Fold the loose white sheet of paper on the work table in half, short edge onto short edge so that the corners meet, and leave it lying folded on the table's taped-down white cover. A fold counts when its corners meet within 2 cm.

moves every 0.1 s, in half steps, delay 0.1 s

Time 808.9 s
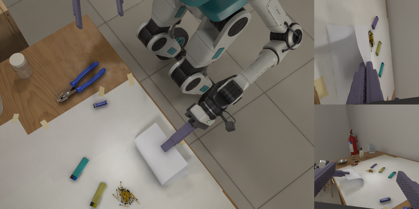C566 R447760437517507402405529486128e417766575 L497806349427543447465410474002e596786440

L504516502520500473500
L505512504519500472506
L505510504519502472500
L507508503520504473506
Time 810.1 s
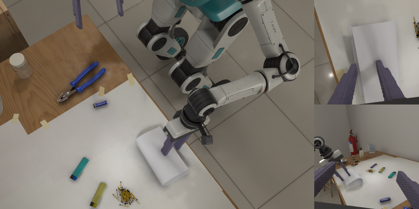C566 R447760437517507402405529486128e417766575 L502811350471594482421466450040e583769400

L503496500516504471500
L500494500516502471503e435474460
L500494500518500473500e436470465
L502492499514500475506e442474473
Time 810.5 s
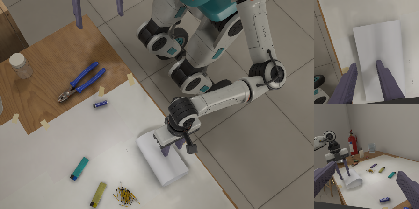C566 R447760437517507402405529486128e417766575 L503810350492600495414491449040e570763390

L498496501508500484500e464484484
L497498500502500496485
L496500498
L491500494498500501471e495494496
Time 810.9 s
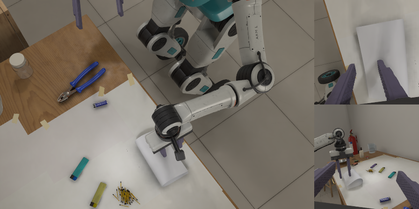C566 R447760437517507402405529486128e417766575 L503809350505600503414506449046e562759386

L487502492498500504500e499490496
L487500492497500507500e505490497
L491500494
L496500498
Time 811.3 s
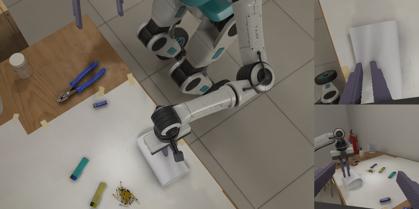C566 R447760437517507402405529486128e417766575 L501809348502600502414503449017e562757386

hold
L500500500498500501496
hold
L500502500498500501500
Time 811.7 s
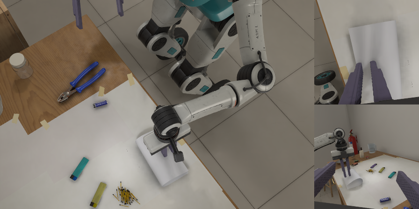C566 R447760437517507402405529486128e417766575 L500809348501600501414502449017e562757386

L499510498492500513500
L499518498486500525500
L502526499482500530500
L499528498481500533500
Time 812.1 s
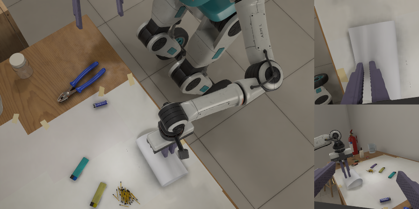C566 R447760437517507402405529486128e417766575 L500812348492600495415490449013e570757388

L499526498483500532500
L498522501485500528500
L498516501492500516500
L500508500496500505500
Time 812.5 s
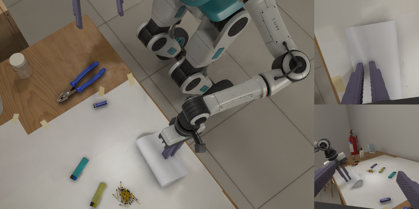C566 R447760437517507402405529486128e417766575 L500817348470594482420465452013e588753393

hold
hold
L496506498502500499513
L491504494502500499528
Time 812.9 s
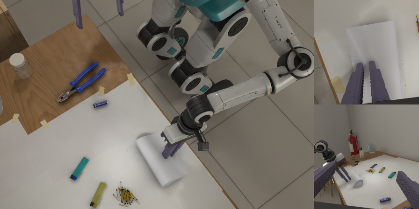C566 R447760437517507402405529486128e417766575 L500817348467592480421462453013e589752394

L487502492502500496500
L487502492504500492540
L486500490507500490540
L485500489506500488540
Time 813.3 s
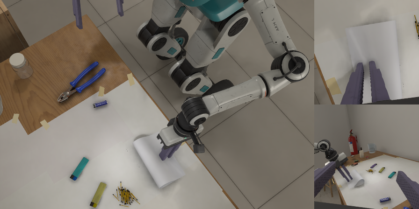C566 R447760437517507402405529486128e417766575 L497817346470594482420465452013e585755393

L483500490508500487540
L485502493508500484540
L489508495510500483537
L493512497510500483500
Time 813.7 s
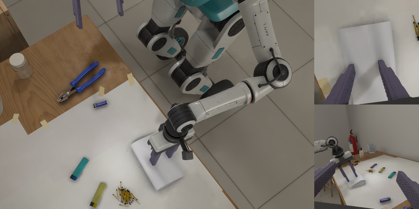C566 R447760437517507402405529486128e417766575 L494817344479597488417476450055e573759389

L497518500512500482500
L500518500511500480500
L500520500509500481500
L500520500510500483500
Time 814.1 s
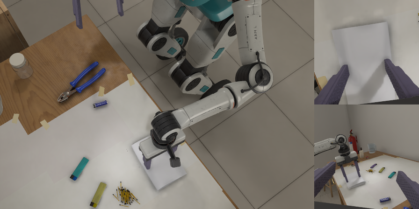C566 R447760437517507402405529486128e417766575 L493818344493600496414492449075e560760387

L500512500510500486500
L497502500506500488490
L492504496504500492490
L484506492502500496490
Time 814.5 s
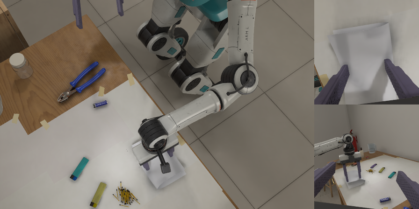C566 R447760437517507402405529486128e417766575 L492818343504600503414505449075e550759386

L483508490
L483508490500500497490
L483508490500500497490
L484508492502500499490
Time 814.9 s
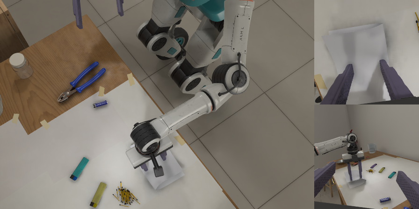C566 R447760437517507402405529486128e417766575 L489818341505600503414506449054e543758385

L491508494500500500490
L498508497499500498490
L502508499
L503508500502500499490
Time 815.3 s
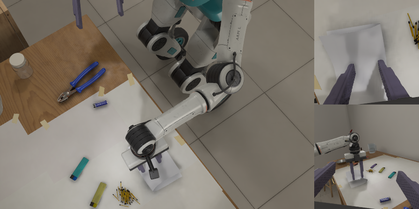C566 R447760437517507402405529486128e417766575 L486818340505600503414506449044e540757386

L503508500502500499490
L503508500502500499490
L504508502502500499490
L504508502502500499490
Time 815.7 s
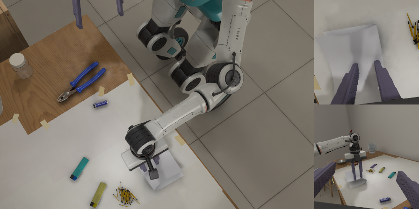C566 R447760437517507402405529486128e417766575 L486818340505600503414506449033e540757386

L504506502500500497490
hold
L503506500500498500497
hold
